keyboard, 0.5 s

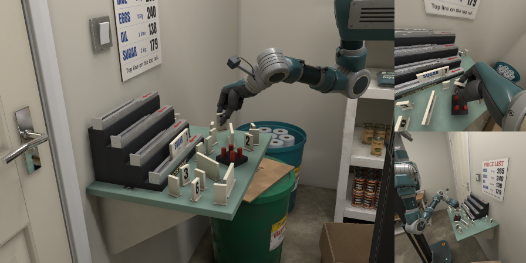R 56 386 1057, -40 91 -9, -37 -7 93, 0, tips 15 37 124, 16 56 125, 7 44 69, -10 40 61, -21 40 55. Base. Camera 1331, -1 37 93, 100 4 0

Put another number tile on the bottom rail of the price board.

> a58 f43 w79 q38 middle 0 0 -4 ring 0 1 -2 little 0 1 -2
